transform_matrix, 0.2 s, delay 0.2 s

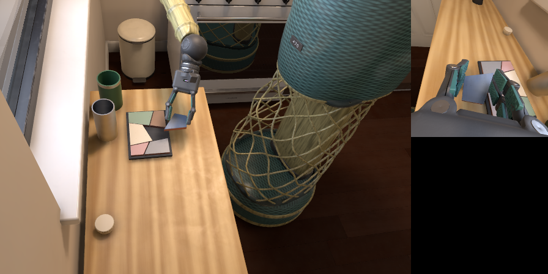R 633 24 85, 48 62 -62, 79 -61 1, 56. Camera 976 651 925, -36 -49 -79, -88 46 12
matrix: 0.373 0.793 0.482 0.633 0.492 -0.609 0.622 0.024 0.786 0.005 -0.618 0.085; gripper: 0.056

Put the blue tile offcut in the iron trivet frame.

matrix: 0.556 0.419 0.718 0.663 0.265 -0.908 0.324 0.018 0.788 0.010 -0.616 0.086; gripper: 0.045
